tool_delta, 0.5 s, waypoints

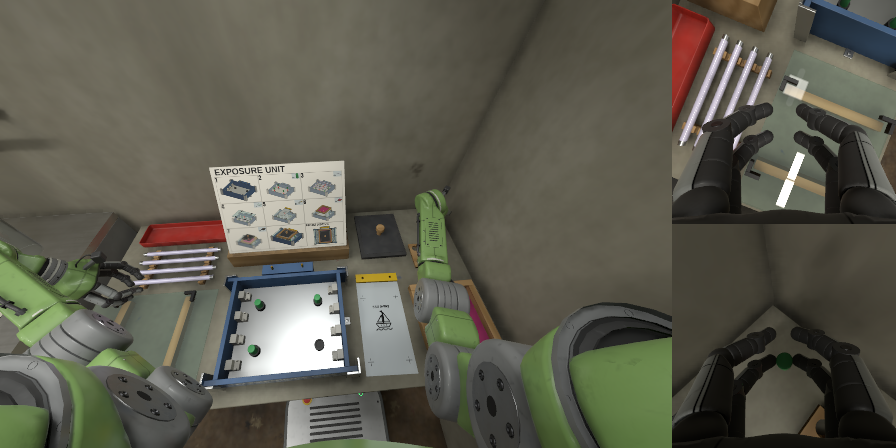R 404 676 609, 46 72 52, 74 0 -67, 15, tips 18 -16 147, 18 16 146, -18 18 147, -18 -17 147. L -570 600 258, 38 91 18, 43 0 -90, 25, tips 18 21 146, 18 -20 146, -18 -20 146, -18 20 146. Base. Camera 770, 0 78 63, 100 0 0

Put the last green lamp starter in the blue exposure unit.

R444451401514500484501t500500500i500500500m500497499r500503499 L499500500500500500501t500500500i500500500m500500500r500500500 B500500500
